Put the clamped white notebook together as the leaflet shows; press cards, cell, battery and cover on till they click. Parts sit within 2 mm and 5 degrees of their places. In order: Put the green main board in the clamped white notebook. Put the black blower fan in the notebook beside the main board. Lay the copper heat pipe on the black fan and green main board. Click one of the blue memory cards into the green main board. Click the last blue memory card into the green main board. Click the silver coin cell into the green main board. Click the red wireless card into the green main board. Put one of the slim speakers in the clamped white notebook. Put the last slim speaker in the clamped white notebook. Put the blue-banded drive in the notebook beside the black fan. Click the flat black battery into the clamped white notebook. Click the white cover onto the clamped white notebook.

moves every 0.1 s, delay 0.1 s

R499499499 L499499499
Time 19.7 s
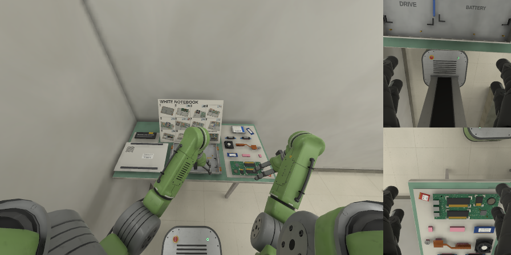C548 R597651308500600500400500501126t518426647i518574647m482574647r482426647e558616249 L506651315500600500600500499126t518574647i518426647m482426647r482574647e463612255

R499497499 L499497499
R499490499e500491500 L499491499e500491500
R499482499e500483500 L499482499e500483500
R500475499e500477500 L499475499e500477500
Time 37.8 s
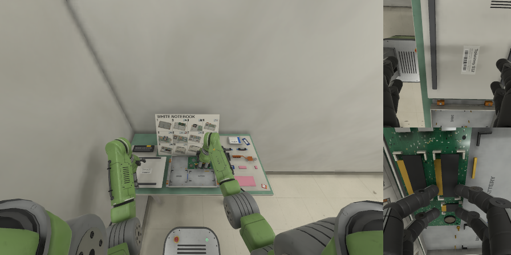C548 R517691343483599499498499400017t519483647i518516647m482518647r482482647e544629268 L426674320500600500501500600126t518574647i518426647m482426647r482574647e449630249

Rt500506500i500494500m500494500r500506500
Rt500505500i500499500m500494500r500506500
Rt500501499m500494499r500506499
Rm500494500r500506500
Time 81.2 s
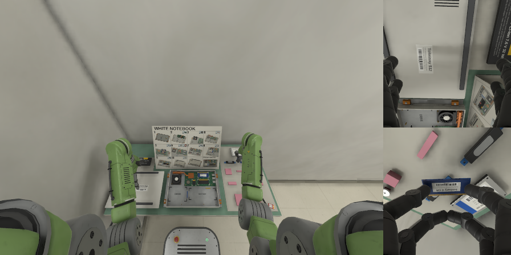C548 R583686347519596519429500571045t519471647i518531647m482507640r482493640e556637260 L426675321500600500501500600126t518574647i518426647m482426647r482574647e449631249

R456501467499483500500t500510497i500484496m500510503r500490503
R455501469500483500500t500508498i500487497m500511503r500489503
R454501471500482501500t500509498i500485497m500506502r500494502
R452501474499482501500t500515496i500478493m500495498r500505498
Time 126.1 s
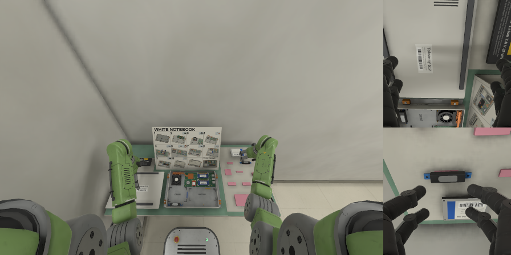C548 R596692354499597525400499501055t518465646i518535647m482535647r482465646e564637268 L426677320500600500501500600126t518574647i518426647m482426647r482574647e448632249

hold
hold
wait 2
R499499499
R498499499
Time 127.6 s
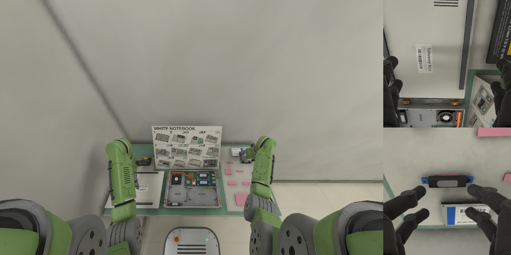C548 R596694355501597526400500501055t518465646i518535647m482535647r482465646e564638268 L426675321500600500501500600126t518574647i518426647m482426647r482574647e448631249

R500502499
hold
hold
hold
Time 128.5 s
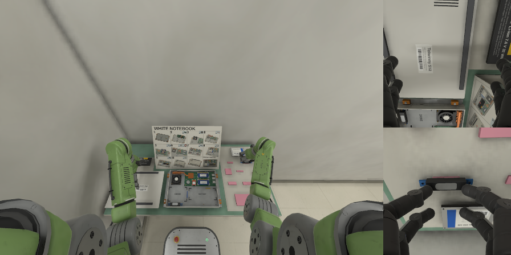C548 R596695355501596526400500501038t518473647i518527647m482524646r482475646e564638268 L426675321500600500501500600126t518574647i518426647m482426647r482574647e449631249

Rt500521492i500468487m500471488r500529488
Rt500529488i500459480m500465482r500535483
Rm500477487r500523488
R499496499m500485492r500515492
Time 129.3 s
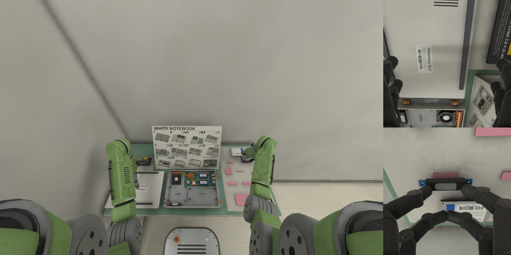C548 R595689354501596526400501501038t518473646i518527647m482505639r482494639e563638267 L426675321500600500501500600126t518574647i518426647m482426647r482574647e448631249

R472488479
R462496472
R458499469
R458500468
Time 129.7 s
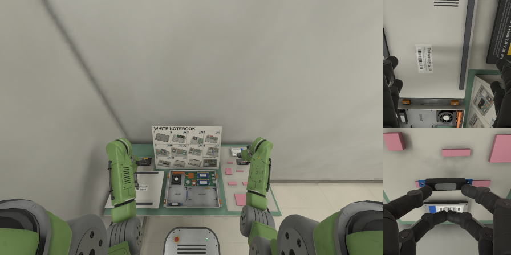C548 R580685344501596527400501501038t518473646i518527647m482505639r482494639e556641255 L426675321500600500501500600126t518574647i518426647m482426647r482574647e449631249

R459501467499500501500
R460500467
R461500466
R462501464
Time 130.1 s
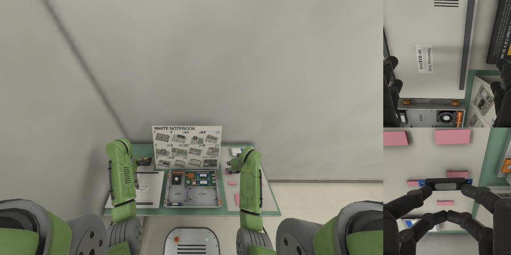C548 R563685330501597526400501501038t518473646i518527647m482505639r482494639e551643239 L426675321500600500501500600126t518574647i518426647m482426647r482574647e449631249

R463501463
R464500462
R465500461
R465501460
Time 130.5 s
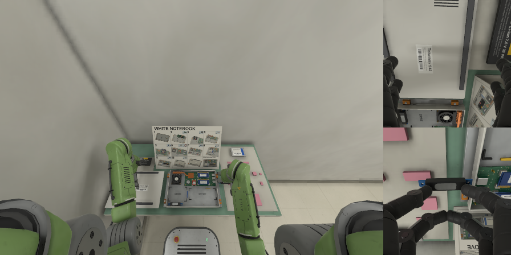C548 R547685314501597526400501501038t518473646i518527647m482505639r482494639e552641222 L426675321500600500501500600126t518574647i518426647m482426647r482574647e449631250

R466501460
R468501462
R472501466
R476502472
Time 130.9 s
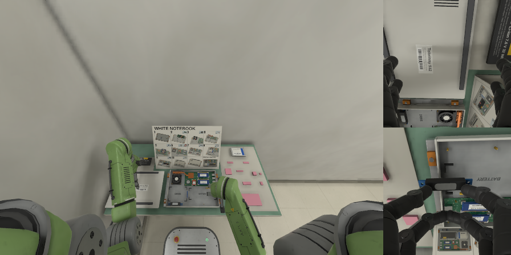C547 R533686298501596526400501501038t518473646i518527647m482505639r482494639e562638212 L426675321500600500501500600126t518574647i518426647m482426647r482574647e449631250

R481505478
R487507486
R494508493
R498506498
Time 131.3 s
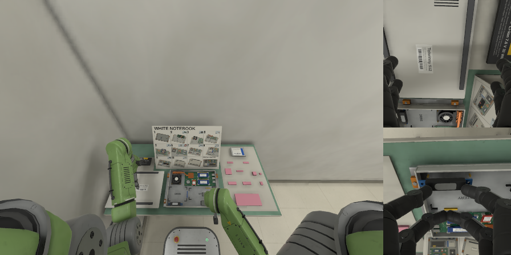C547 R527688291501597526400501501038t518473646i518527647m482505639r482494639e568638211 L426675321500600500501500600126t518574647i518426647m482426647r482574647e449631250

R499504499
hold
hold
hold
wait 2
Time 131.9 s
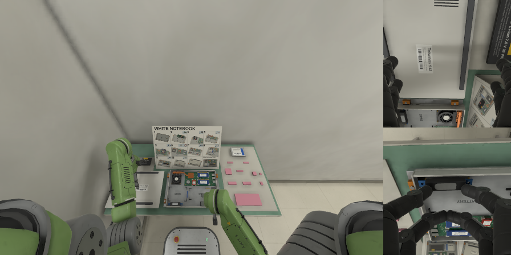C547 R527689291500597526400500501038t518473646i518527647m482505639r482494639e569638211 L426675321500600500501500600126t518574647i518426647m482426647r482574647e449631250

R501500500
hold
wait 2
R499501499501500501500
R498503500
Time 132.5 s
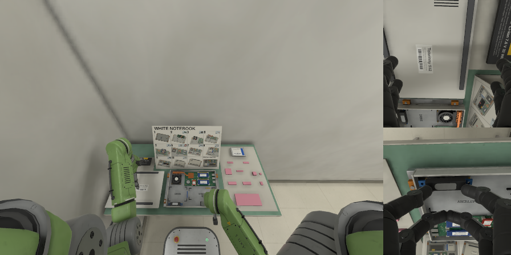C547 R527690291500597526400500501038t518473646i518527647m482505639r482494639e569638211 L426675321500600500501500600126t518574647i518426647m482426647r482574647e449631250

R499504500
R499504500
R500504499
R500504499
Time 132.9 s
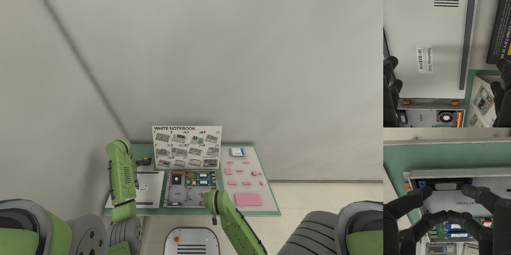C547 R526692291500596527400499501038t518473646i518527647m482505639r482494639e569638211 L426675321500600500501500600126t518574647i518426647m482426647r482574647e449631250

R500504499
R500503499
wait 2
Rt500525490i500463483m500489494r500511495
R501500499t500510497i500482494m500507503r500494503
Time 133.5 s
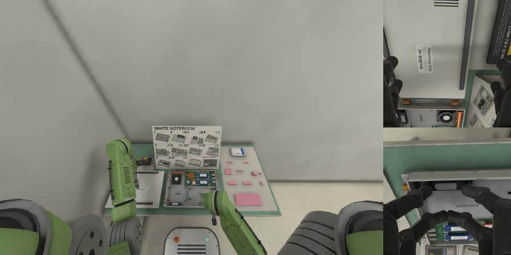C547 R526693291500596527400499501038t518473646i518527647m482505639r482494639e569638211 L426675321500600500501500600126t518574647i518426647m482426647r482574647e449631250

Rt500492500i500506500m500529507r500472507
R500498499t500485501i500515500m500536507r500465507
R500494500t500483501i500518500r500471504
R501489501501499500500t500490500i500512500
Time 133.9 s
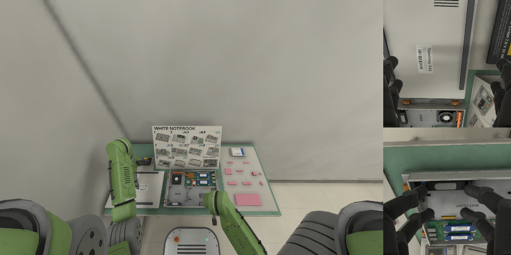C547 R526692291500596526400499501062t518460647i518538647m482536647r482463647e569638211 L426675321500600500501500600126t518574647i518426647m482426647r482574647e449631250

R506487507501495500500t500498500
R511488515500491500500
R517492524500487500500i500499500
R521497530500483500500
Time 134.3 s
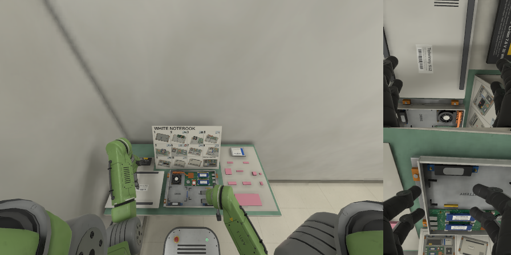C547 R531687298496596527401499488068t518458647i518542647m482541647r482458647e562638211 L426675321500600500501500600126t518574647i518426647m482426647r482574647e449631250

R523500533500481499500
R524499534500481499500
R524499533500481499500
R525499533501481499500
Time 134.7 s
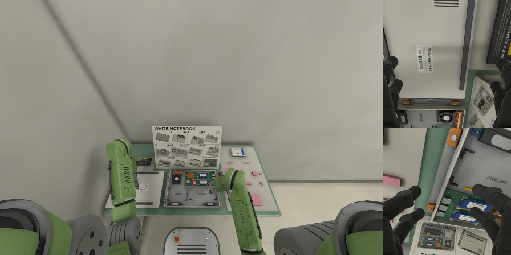C548 R541687312489596524408499461068t518458647i518542647m482541647r482458647e552641222 L426675321500600500501500600126t518574647i518426647m482426647r482574647e449631250

R524499533501481499500
R524499533501481499500
R524499533500481499500
R524499533500481499500
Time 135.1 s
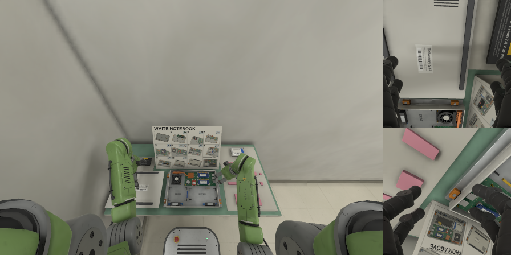C548 R551687327483596520423499436068t518458647i518542647m482541647r482458647e551642240 L426675321500600500501500600126t518574647i518426647m482426647r482574647e449631249

R524499533501481500500
R524499533501481500500
R523499532500481499500
R523499532501481499500
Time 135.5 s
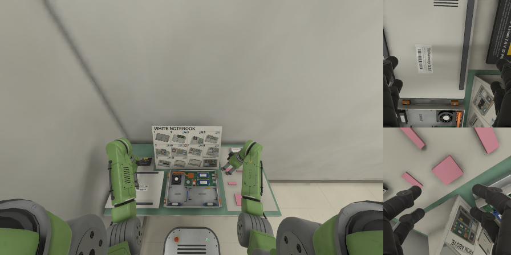C548 R561687341477596514444499417068t518458647i518542647m482541647r482458647e556639259 L426675321500600500501500600126t518574647i518426647m482426647r482574647e449631249

R523499532501481499500
R523498533501481499500
R523499533501481499500
R523499533501482499500
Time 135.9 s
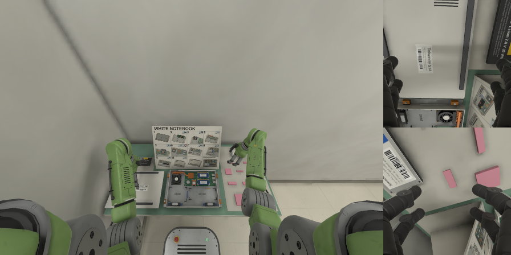C548 R571687356474596507471500404068t518458647i518542647m482541647r482458647e564631278 L426675321500600500501500600126t518574647i518426647m482426647r482574647e449631249

R522499530500483499500
R519499527500484499500
R515501522501487499500
R512504517501491499500
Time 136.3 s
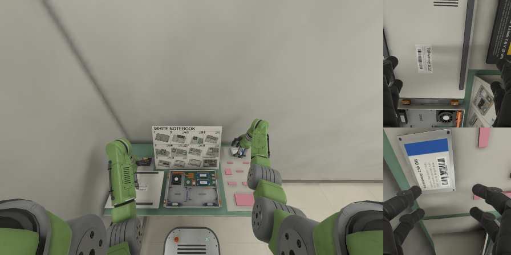C548 R580688367474597501494499400068t518458647i518542647m482541647r482458647e571619294 L426675320500600500501500600126t518574647i518426647m482426647r482574647e448631248

R507506509501495500500
R502506503501498500500
R500505499
R500502499501500499500
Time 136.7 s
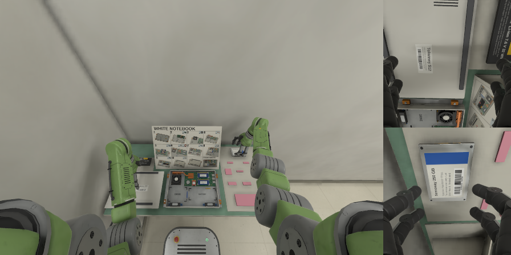C548 R582691370474596500499500400068t518458647i518542647m482541647r482458647e573615299 L426675320500600500501500600126t518574647i518426647m482426647r482574647e448631248

hold
hold
hold
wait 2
R499498498
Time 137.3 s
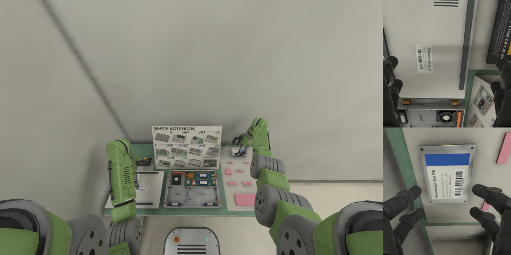C548 R582691370474597500499500400068t518458647i518542647m482541647r482458647e572615299 L426675320500600500501500600126t518574647i518426647m482426647r482574647e448631249

hold
hold
R499499498
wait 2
R499503499
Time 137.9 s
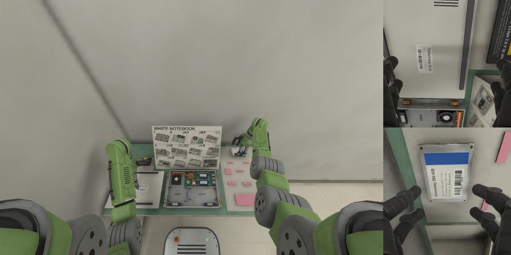C548 R582691370474597500499500400068t518458647i518542647m482541647r482458647e572616298 L426675320500600500501500600126t518574647i518426647m482426647r482574647e448631249

R498507498
R498508498
R499506499
R500505499
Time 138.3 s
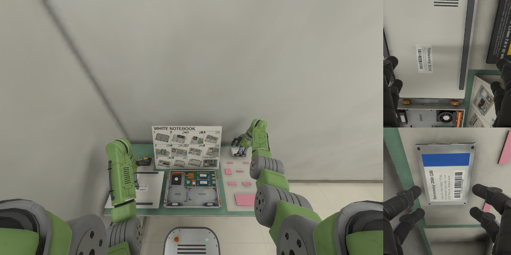C548 R581694370474597500499500400068t518458647i518542647m482541647r482458647e572616299 L426675320500600500501500600126t518574647i518426647m482426647r482574647e448631249

R500504499
hold
hold
hold
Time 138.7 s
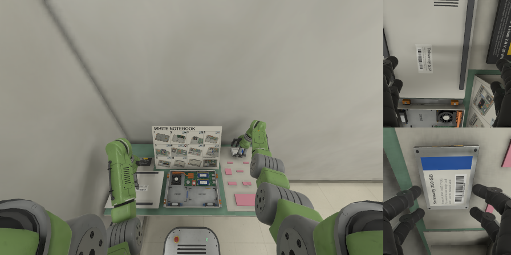C548 R581695370474597500499500400068t518458647i518542647m482541647r482458647e572615299 L426675320500600500501500600126t518574647i518426647m482426647r482574647e448631249

Rt500505500i500494500m500495500r500506500
Rt500511500i500489500m500489500r500511500
Rt500512500i500488500m500488500r500512500
Rt500510498i500485497m500486497r500514497
Rt500523492i500465488m500466488r500534488
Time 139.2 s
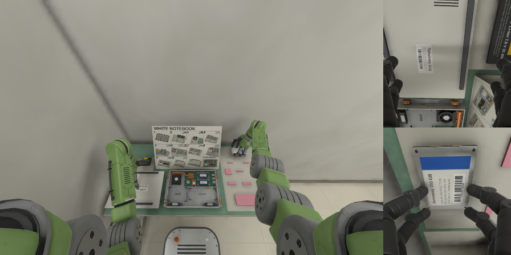C548 R581695370474597500499500400051t518467647i518534647m482529646r482471646e572615299 L426675320500600500501500600126t518574647i518426647m482426647r482574647e449631249

Rt500537484i500448474m500454475r500546476
R499496499t500539483i500447472m500462478r500538479
R499491498t501534487i500452478m500486494r500514494
R499483496t501528490i500460484m500494499r500505499
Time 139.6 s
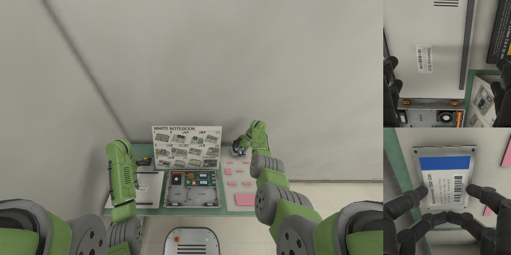C548 R581694370474597500499500400050t518467647i518534647m482505638r482495638e572616298 L426675320500600500501500600126t518574647i518426647m482426647r482574647e448631248

R498476490t500520494i500469490m500502502r500497502
R494478478t500513497i500479495m500511505r500489505
R489488462t500509498i500484497m500515505r500486505
R485496451t500507499i500488498m500515505r500485505
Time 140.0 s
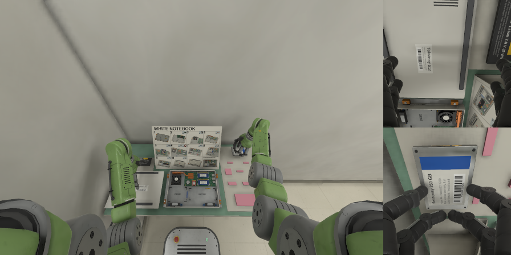C548 R579686361475597501499501400051t518467646i518534647m482514643r482486643e568623287 L426675320500600500501500600126t518574647i518426647m482426647r482574647e448631248

R483499447t500505499i500491498m500512503r500489503
R479500448499500501500t500508498i500487497m500503500r500497500
R474501451t500513497i500479495m500492497r500508497
R468500456t500522494i500468490m500479492r500520492
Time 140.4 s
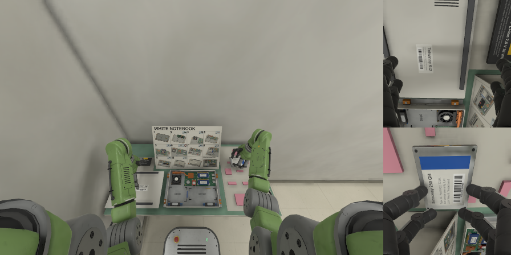C548 R570686340474597501499501400051t518467647i518534647m482521644r482479644e561633267 L426675321500600500501500600126t518574647i518426647m482426647r482574647e448631249

R463500461t500529490i500459483m500473488r500527488
R457501466t500528491i500461485m500482492r500518493
R453501472t500522493i500468489m500499500r500501500
R451500477t500516496i500476494m500508504r500492504
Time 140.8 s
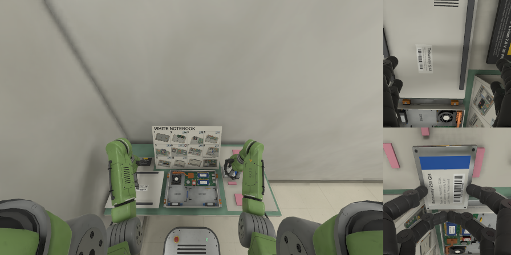C548 R552686326474597501499501400050t518467646i518534647m482506639r482494639e553637250 L426675321500600500501500600126t518574647i518426647m482426647r482574647e449631249

R449500480t500512498i500482496m500512505r500488505
R449500482t500508498i500486497m500514505r500486505
R449500482t500506499i500490498m500513503r500487503
R448500481m500509502r500491502
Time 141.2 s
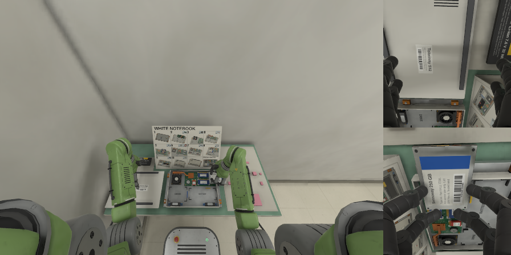C548 R530686318475597501499500400051t518467647i518534647m482520644r482480644e551639242 L426675321500600500501500600126t518574647i518426647m482426647r482574647e449631249

R448500481t500509498i500485497m500500499r500500499
R449499482t500517496i500475493m500487496r500513496
R449499482t500527491i500462485m500473488r500527488
R448500482t500531489i500457481m500473487r500527487
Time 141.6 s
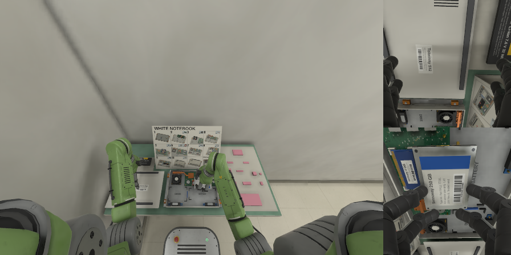C548 R508686310475597500499500400050t518467647i518534647m482511641r482489641e550641239 L426675321500600500501500600126t518574647i518426647m482426647r482574647e449631249

R448500482t500527491i500462485m500488495r500512495
R451499483t500520494i500470490m500502502r500498502
R455499484t500515497i500478494m500509505r500491505
R462501487t500511498i500483496m500513505r500487505
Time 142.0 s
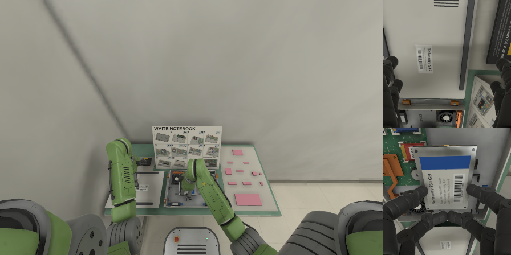C548 R486686303475597500499500400050t518467646i518534647m482508640r482492640e547641242 L426675321500600500501500600126t518574647i518426647m482426647r482574647e449631249

R471505490t500508498i500487497m500514504r500486504
R481507493t500506499i500490498m500512503r500488503
R492508496t500507498i500489497m500506501r500494501
R498507498t500512497i500481495m500495498r500505498
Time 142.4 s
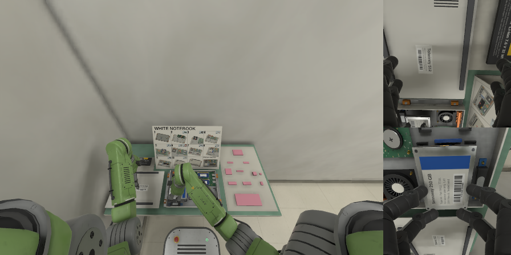C548 R478689300474597500499500400051t518467647i518534647m482523645r482477645e545642244 L426675321500600500501500600126t518574647i518426647m482426647r482574647e449631249

Rt500521494i500470490m500482493r500518493
R501501499t500531489i500457482m500470486r500530486
Ri500456481
Rt500527491i500461485m500493498r500507498
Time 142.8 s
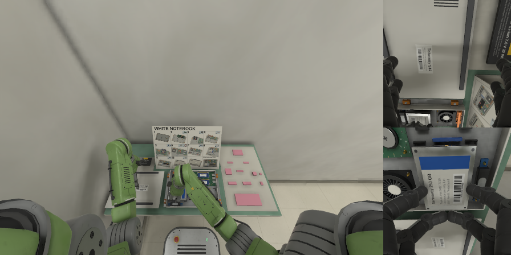C548 R477690300474597500499500400050t518467646i518533647m482505638r482494638e545642244 L426675321500600500501500600126t518574647i518426647m482426647r482574647e449631249

Rt500521494i500470490m500502502r500498502
Rt500515496i500478494m500509504r500491504
Rt501511498i500483496m500513505r500487505
Rt501508499i500488498m500514505r500486505
R502499500t500507499i500489498m500511503r500489503
